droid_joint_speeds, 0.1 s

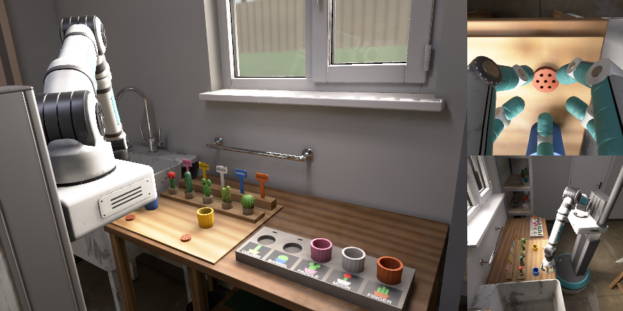R joints -47 55 98 0 26 12, 421 387 830, 0 -1 -100, 81 58 0, 48, tips 0 -32 146, 30 -10 146, 19 25 146, -19 26 147, -30 -10 146. Torso joints 792. Base. Camera -286 -651 1383, 76 57 -31, 58 -81 -7

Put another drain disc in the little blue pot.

[-0.02, 0.03, 0.01, 0.00, -0.04, 0.02, 0.70, 0.000, 0.000, 0.000, 0.000, 0.000, 0.000, 0.000, 0.000, 0.000, 0.000, 0.000, 0.000, 0.000, 0.000, 0.000, 0.000, 0.000, 0.000, 0.00]
